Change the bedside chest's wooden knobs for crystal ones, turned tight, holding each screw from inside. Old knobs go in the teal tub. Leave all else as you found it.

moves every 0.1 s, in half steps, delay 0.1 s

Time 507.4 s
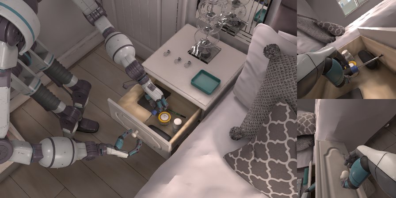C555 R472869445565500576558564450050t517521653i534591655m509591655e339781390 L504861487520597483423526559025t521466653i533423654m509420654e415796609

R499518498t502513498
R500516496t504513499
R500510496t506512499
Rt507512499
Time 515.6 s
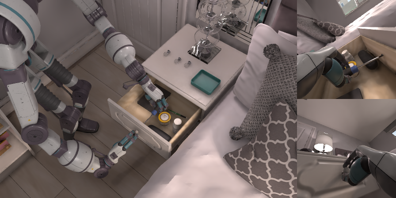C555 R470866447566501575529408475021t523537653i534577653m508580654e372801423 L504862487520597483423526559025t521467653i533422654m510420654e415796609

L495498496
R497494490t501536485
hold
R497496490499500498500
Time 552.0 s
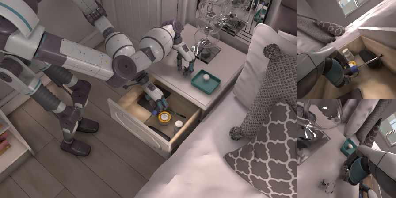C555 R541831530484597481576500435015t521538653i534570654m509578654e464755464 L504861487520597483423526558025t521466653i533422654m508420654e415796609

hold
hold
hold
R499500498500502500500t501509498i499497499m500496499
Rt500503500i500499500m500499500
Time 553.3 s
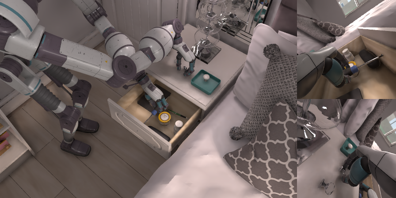C555 R541831530484597481576500435034t522530653i534581654m508587654e464755465 L504861487520597483423526558025t521466653i533422654m508420654e415796609

R497470499503498498500t500499500
R495448496506500494500m501499500
R491458491514500488500e505492440
R485480490523500483500e494504423
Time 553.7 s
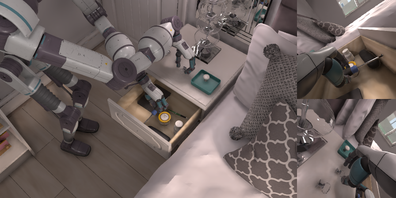C555 R540824530489599487576499435039t522529653i534587655m509588654e465754457 L504861487520597483423526558025t521466653i533422654m508420654e415796609

R482494487527500478500e479520418
R480498488529500477500e470528421
R480498488529500477500
R482498487528502480500
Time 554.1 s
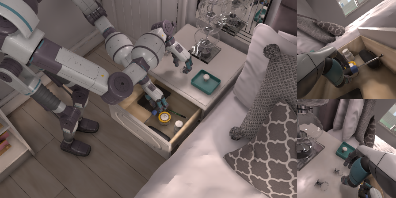C555 R537823528506600506576499435038t522529653i534587655m509587654e459759440 L504861487520597483423526559025t521466653i533422654m508420654e415796609

R484498488526502481500
R485498490521500484500
R489500492516500487500
R494502497511500491500
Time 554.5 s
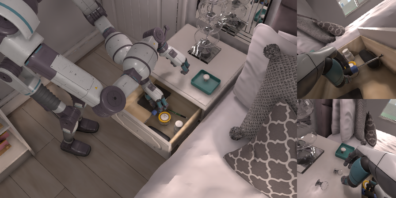C555 R534822526518596521576500435038t522529653i534587655m509587654e452764430 L504861487520597483423526559025t521466653i533422654m508420654e415796609

R497502499e495500487
R499500498
hold
hold
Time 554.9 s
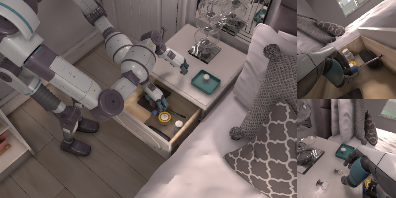C555 R534822526520595524576500435038t522529653i534587655m509587654e451764428 L504861487520597483423526559025t521466653i533422654m508420654e415796609

R515514510t500502500i500498500m500499500
R530530520499500498500t500503500
R526540518t500507498i500496499m499497499
R514536508t500501500i500499500m499500500
R503522501t500498500m500499500
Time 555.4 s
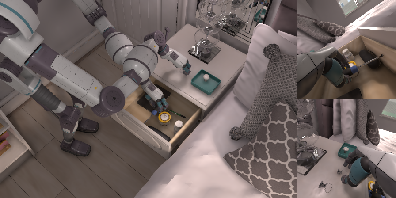C555 R538828529520595523576500435031t522534652i534584654m509585654e452766434 L504861487520597483423526558025t521466653i533422654m508420654e415796609

R500506500502500499500e502498499
hold
L495500496
Lt504462485i498518493m500517493
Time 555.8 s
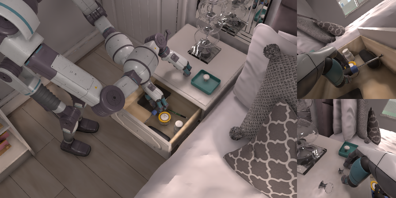C555 R539830530520595524576500435034t522531653i534585655m509585654e452765434 L504861487520597483423526558025t521466653i533422654m508420654e415796609

L498500497
hold
R499502498
R502504499
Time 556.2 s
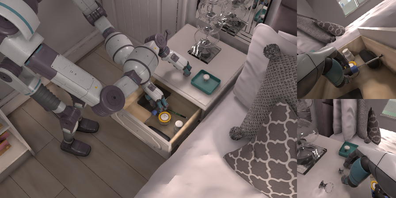C555 R539830529520595524576500435034t522530653i534585655m509585654e452765434 L504861487520597483423526558025t521466653i533423654m509420654e415796609

R502506499
R502504499
R501504497
R501504497
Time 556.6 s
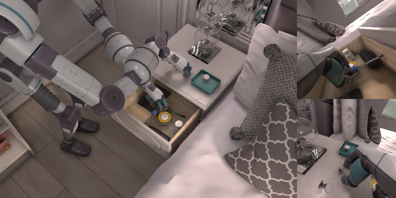C555 R539831529520595524576500435034t522530653i534585655m509585654e452766434 L504861487520597483423526558025t521466653i533423654m509420654e415796609

R501506497
R500500500m500501501
R498498501
hold
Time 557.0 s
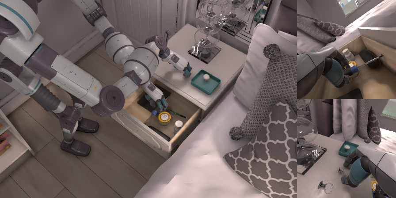C555 R539831529520595523576500435034t522530653i534585655m509585654e451766434 L504862487520597483423526558025t521466653i533423654m509420654e415796609

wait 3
Rt500502500i500496500m500497500
R500502500t500504500i500494500m500495500
Ri500494500m500495500
Rt500503500i500494500m500495500
